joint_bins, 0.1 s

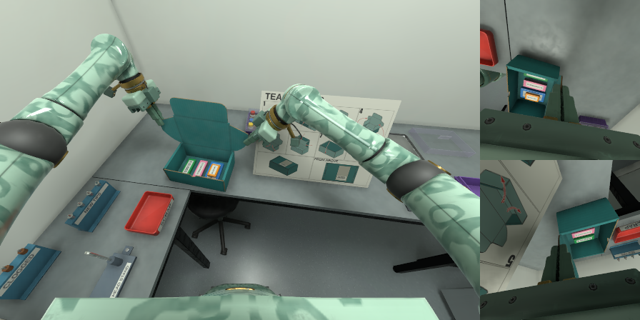R joints 66 26 -58 92 98 -84 5, 544 -28 146, 19 57 -80, -95 31 0, 2. L joints 82 28 -53 50 119 -127 -37, 615 280 173, -3 -23 -97, 99 -15 0, 2. Torso joints 358. Base. Head 0 50. Camera 137 -1 530, 64 0 -77, 0 -100 0

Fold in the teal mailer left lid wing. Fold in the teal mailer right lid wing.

127 130 125 138 115 129 152 1 125 134 127 140 128 133 145 1 128 128 128 128 128 128
